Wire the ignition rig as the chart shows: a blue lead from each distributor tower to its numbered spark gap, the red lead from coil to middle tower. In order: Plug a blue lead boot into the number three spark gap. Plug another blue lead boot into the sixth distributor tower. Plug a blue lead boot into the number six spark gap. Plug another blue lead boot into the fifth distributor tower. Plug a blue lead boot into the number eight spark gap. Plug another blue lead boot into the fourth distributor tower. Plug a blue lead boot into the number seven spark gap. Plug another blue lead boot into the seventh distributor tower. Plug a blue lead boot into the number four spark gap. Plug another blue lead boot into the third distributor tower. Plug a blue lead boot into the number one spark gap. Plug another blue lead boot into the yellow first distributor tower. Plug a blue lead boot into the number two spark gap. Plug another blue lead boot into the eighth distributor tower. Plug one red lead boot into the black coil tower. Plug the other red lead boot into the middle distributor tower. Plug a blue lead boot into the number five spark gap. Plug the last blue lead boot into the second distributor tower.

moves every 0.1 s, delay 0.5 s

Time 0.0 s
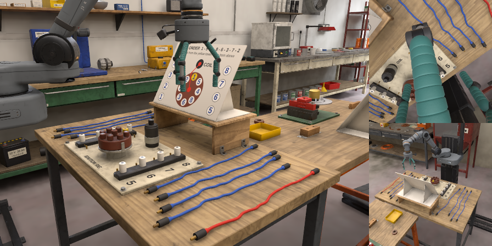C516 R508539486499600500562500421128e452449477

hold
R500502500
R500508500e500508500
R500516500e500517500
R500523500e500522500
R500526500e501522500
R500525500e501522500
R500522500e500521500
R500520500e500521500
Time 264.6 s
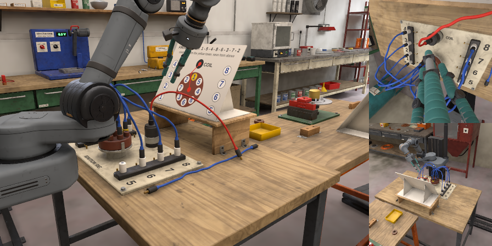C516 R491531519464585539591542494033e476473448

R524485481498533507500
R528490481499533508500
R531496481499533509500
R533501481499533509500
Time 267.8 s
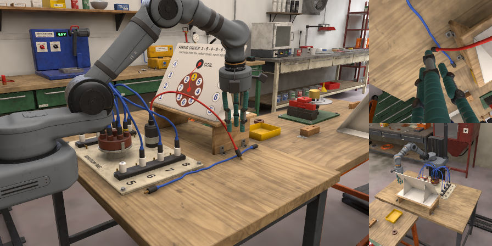C516 R545574498507598517424494565033e489483460

R495517510500505490500
R497511508500504493500
R498505504500502496500
hold
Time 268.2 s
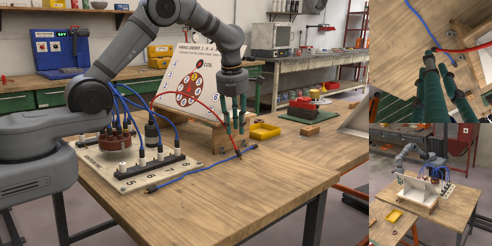C516 R544577500513598516426499568033e486482463

hold
hold
R506503500499497505500
R511506502499494510500
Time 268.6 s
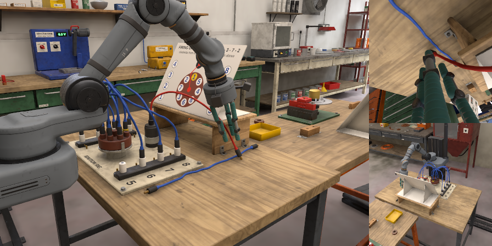C516 R542584504528595514433509574033e479480469

R515510503499492514500
R517511504500490515500
R515515505501490514500
R512520505501492512500
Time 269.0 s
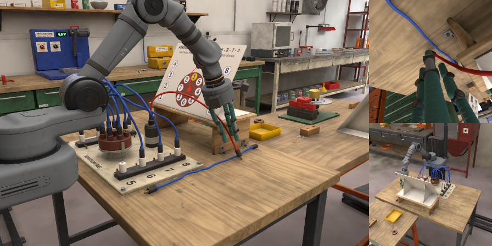C516 R542585505530594514433510574033e478480469

R507520505501495507500
R503518504
R500511503501500500500
R500506501501500500467
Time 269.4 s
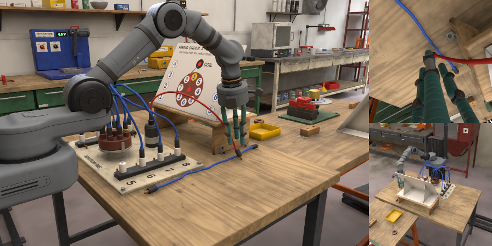C516 R548588506510599514425498566033e493492468

R501504500
R501503499
R500501500
hold
